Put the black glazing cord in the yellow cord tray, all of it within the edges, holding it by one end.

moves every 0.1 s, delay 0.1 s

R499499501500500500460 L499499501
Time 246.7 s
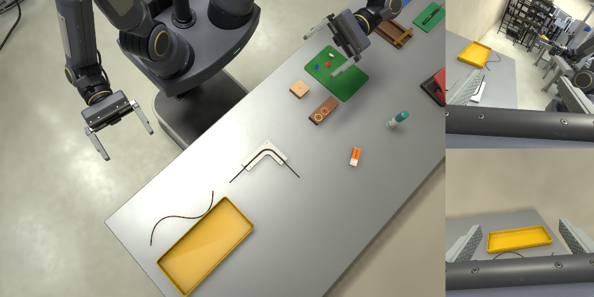C573 R446682306557507418418496443110e430608383 L564679367422507437440463571110e570625450

R501500500501499501460
R503501499502499501460
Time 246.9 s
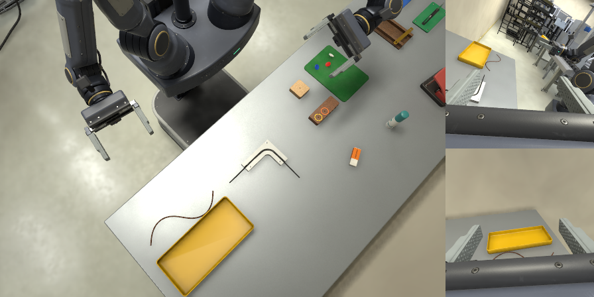C573 R446682306557508418418496442110e430607384 L564679367422507437440463571110e570625450

R507504497505497503500
R512506495508495505460
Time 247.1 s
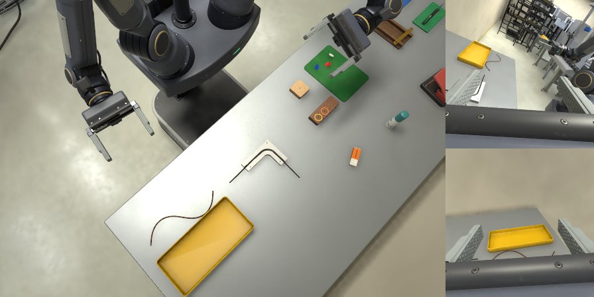C573 R447683305558511420419497441093e431607385 L563679367422507437440463571110e570625450

R518508492510493508460
R522511491512492510460
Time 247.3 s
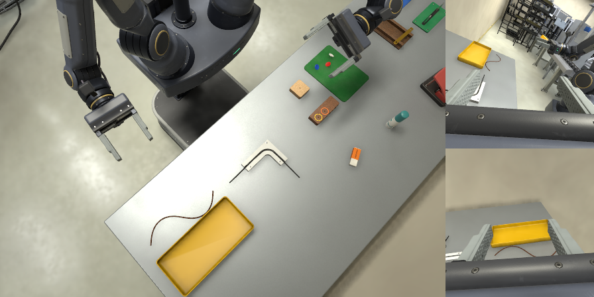C573 R451685304562520424423497437064e431607387 L563679367422507437440463571110e570625450

R525512490512492511463
R528514490513492512500
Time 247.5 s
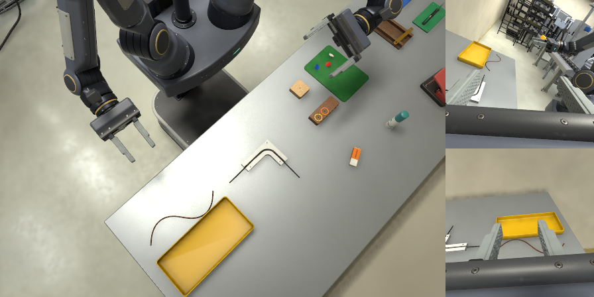C573 R456687301564531430427497432035e431607389 L563679367422507437440463571110e570625450

R532515490513491512500
R536517491512491512500
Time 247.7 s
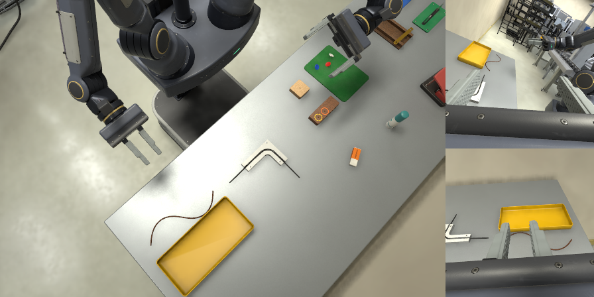C573 R463690299565543437432497427027e430607388 L563679367422507437440463571110e570625450

R541519491511492512500
R545520492510492512500
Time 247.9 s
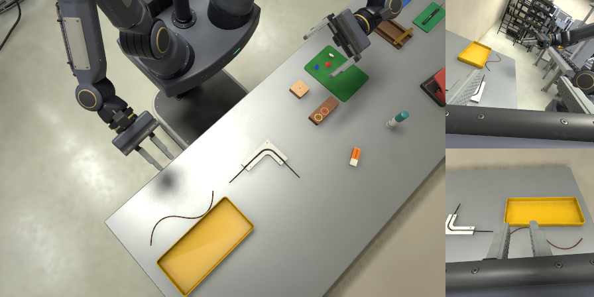C573 R472695297564553445436497423027e427608384 L563679367422507437440463571110e570625450

R548521494509493510500
R550522496508494509500
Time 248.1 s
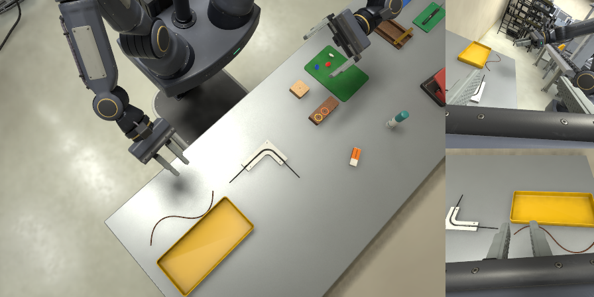C573 R482699295563562452441498419027e425609377 L563679367422507437440463571110e570625450

R550522498506496507500
R547520499504498505500
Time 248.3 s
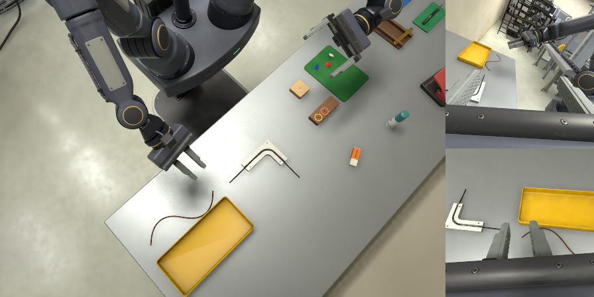C573 R492704295560567457444498417027e424612368 L563679367422507437440463571110e570625450

R546519501503499503500
R547519503502499502500
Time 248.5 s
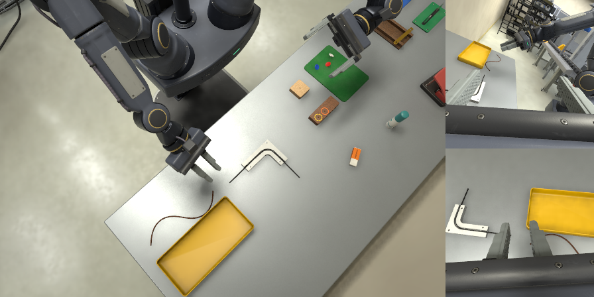C573 R502708294559570459444499417027e426614359 L563679367422507437440463571110e570625450

R547520504501500502500
R548520505500502501500
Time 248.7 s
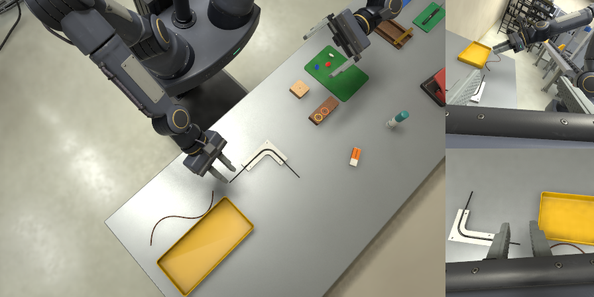C573 R511712295558571460445499417027e432616353 L563679367422507437440463571110e570625450

R551521506500503499500
R551523507500504498500e546515473
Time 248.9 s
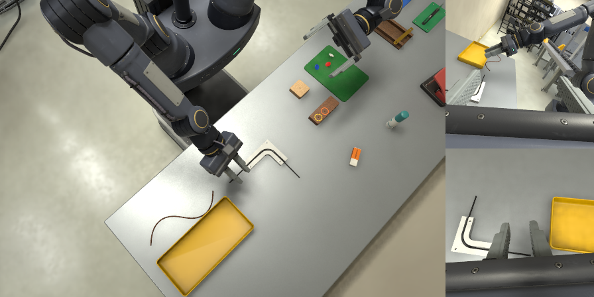C573 R522716296558571459443499418027e441618346 L564679367422507437440463571110e570625451

R551523508500505498500e550516477
R552523510499506498500
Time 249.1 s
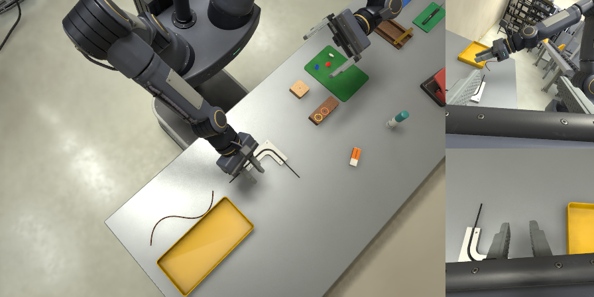C573 R533721297557570457440500420027e452621342 L563679367422507437440463571110e570625451

R549524510499507499500
R546524510500508500500
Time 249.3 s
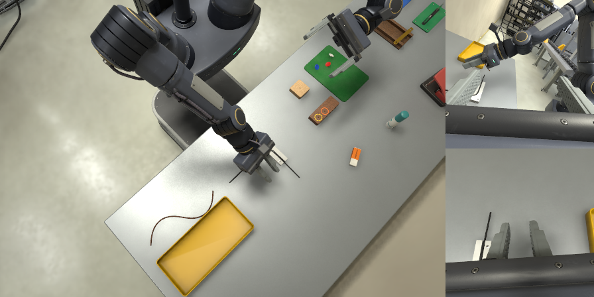C573 R544727299556569454436500423027e462626338 L564679367422507437440463571110e570625451

R542523509501508500500
R536521509501508501500
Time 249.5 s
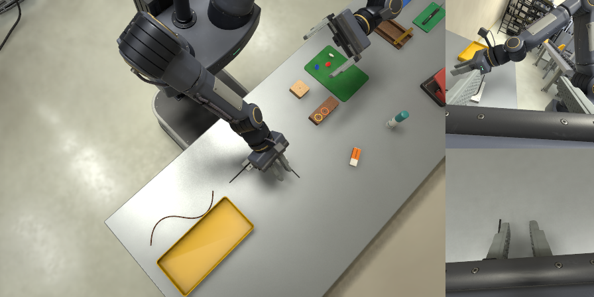C573 R553732301553570451432500427027e473630338 L564679367422507437440463571110e570625451

R528517507502507501500
R519511505502505501500
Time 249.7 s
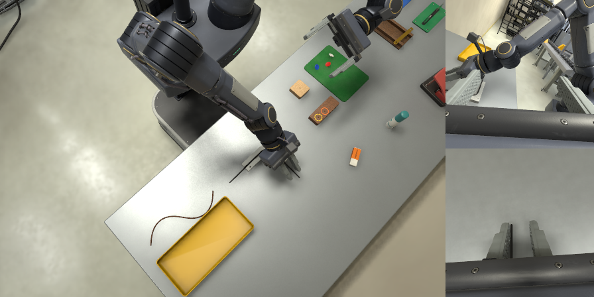C573 R559735302549571449428500430027e481633340 L564679367422507437440463571110e570625451

R510507502501503501500
hold
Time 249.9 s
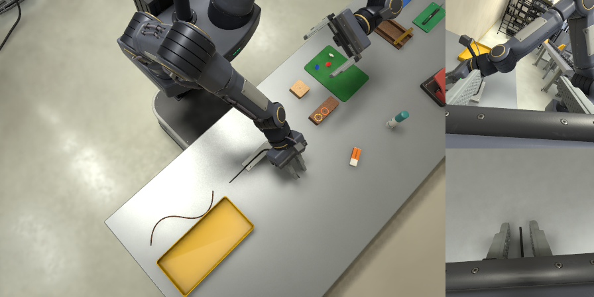C573 R562737303547572449427500432027e485634341 L564679368422507437440463571110e570625451

R500500501
R499499501
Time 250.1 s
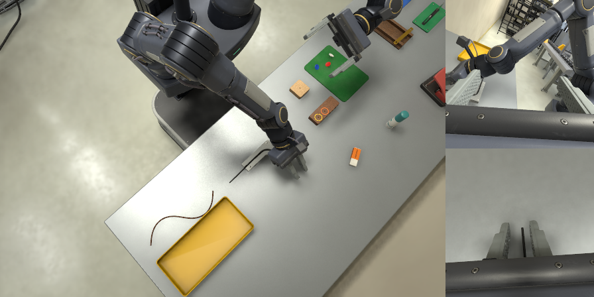C573 R562737303547572449427500432027e485634341 L564679368422507437440463571110e570625451

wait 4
R498499501
hold
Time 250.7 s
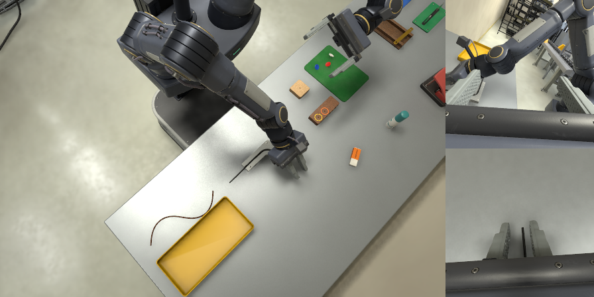C573 R562737303547572449427500432027e485634341 L564679367422507437440463571110e570625451

hold
R499499500
hold
R499500500
R498502500
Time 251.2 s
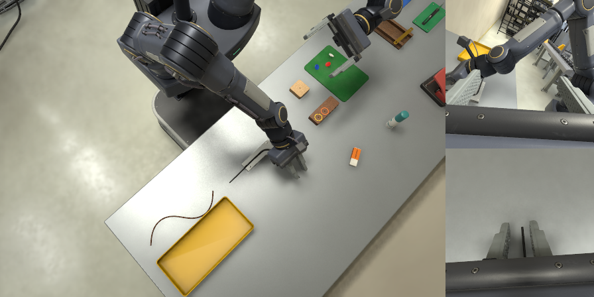C573 R562737303547572449427500432027e485634341 L564679367422507437440463571110e570625451

R497504500500499500500
R496505501
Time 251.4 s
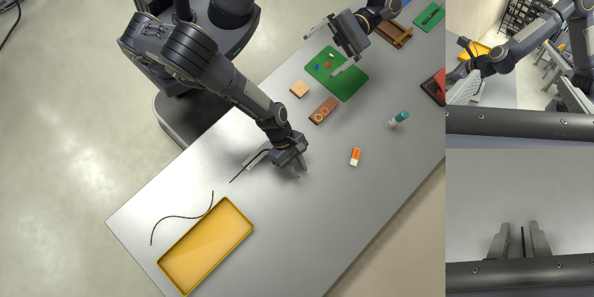C573 R561738303547572449427500432027e485635340 L564679367422507437440463571110e570625451

R497504501
R498504500
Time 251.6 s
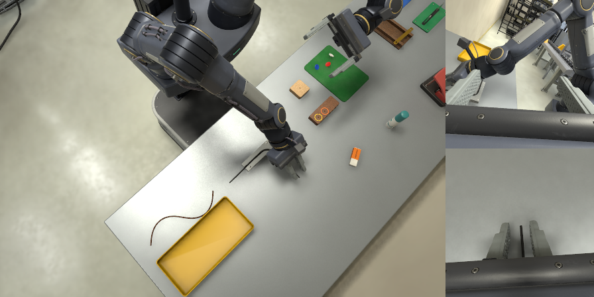C573 R561739303548572449427500431027e485635339 L564679367422507437440463571110e570625451

R499504500
R499504500
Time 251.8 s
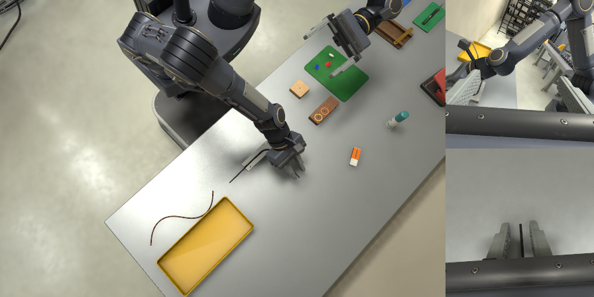C573 R561740303548572449427500431027e485636339 L564679368422507437440463571110e570625451

R499504500
R499504500
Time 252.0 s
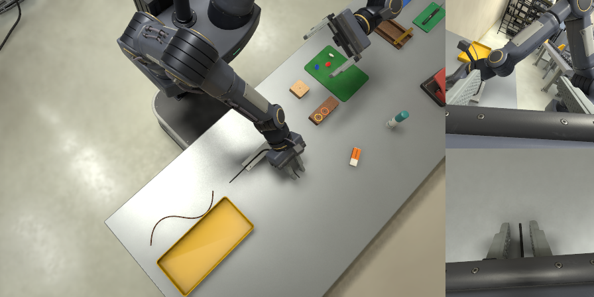C573 R561741303548572449427500431027e485637338 L564679367422507437440463571110e570625451

R499504501
R500504501
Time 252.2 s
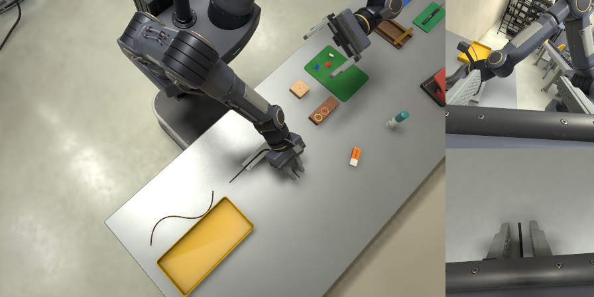C573 R561742303548572449427500431027e486638338 L564679367422507437440463571110e570625451

R499504501
R499505500
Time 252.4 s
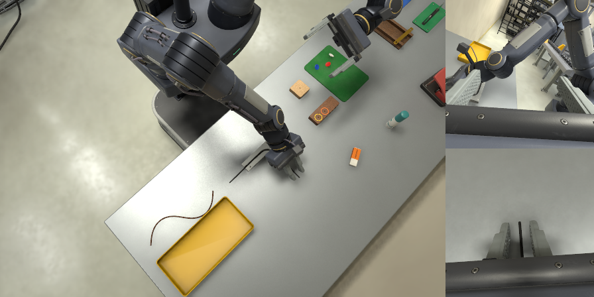C573 R561743303548572449427500432027e486638337 L563679368422507437440463571110e570625451

R499499500
hold
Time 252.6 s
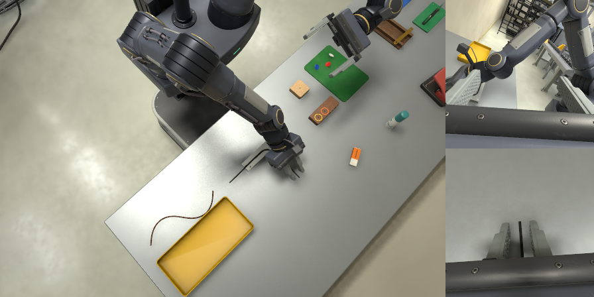C573 R561743303548571449427500432027e486638337 L563679368422507437440463571110e570625450

hold
hold
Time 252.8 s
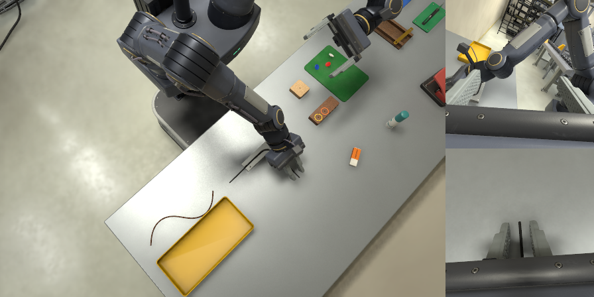C573 R561743303548572449427500431027e486638338 L564679367422507437440463571110e570625451

hold
hold
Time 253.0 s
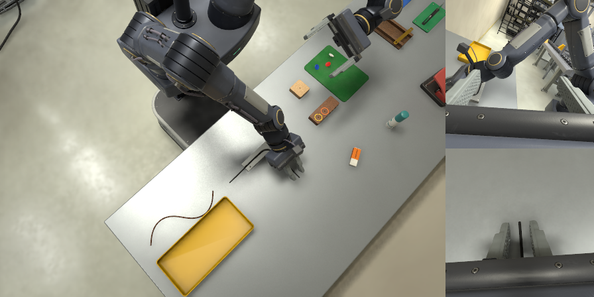C573 R561743303548572449427500431027e486638338 L564679367422507437440463571110e570625451

R499500501500500500473
hold
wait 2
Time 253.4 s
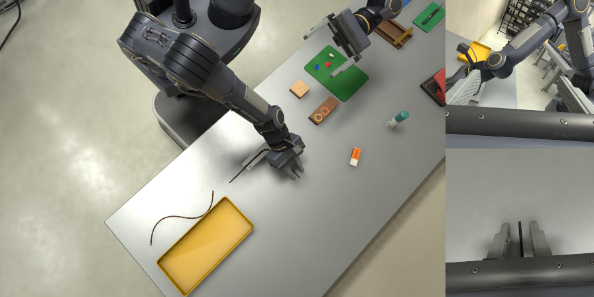C573 R561743303548572449427500431022e486638338 L564679367422507437440463571110e570625451

hold
hold
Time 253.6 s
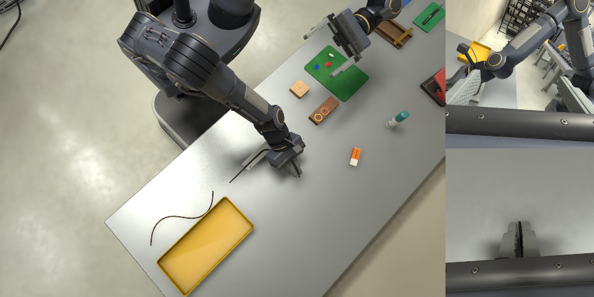C573 R561743303548572449427500431002e486638338 L564679368422507437440463571110e570625451

R499498499
R498496499
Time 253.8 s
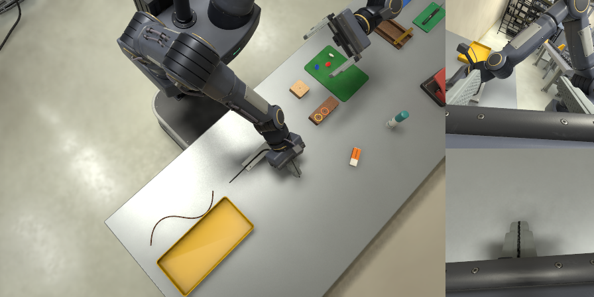C573 R561743303548572449427500431002e486638338 L564679368422507437440463571110e570625451

R497491498
R495485497
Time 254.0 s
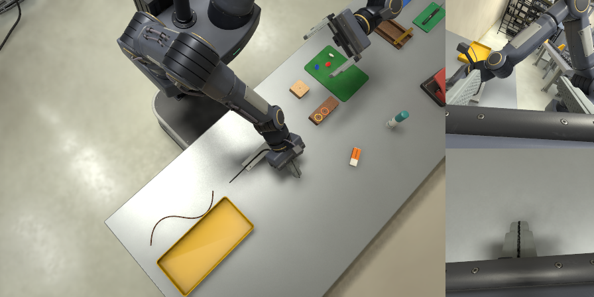C573 R560742303547572449427500432002e485637338 L564679367422507437440463571110e570625451

R493479494500501500500
R491474491
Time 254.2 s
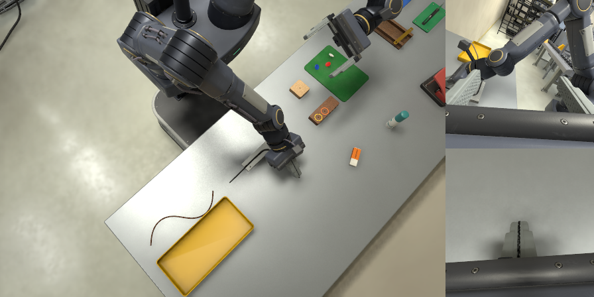C573 R560739302548572449427500432002e483634340 L564679367422507437440463571110e570625451

R488469489500502500500
R485463486500503500500
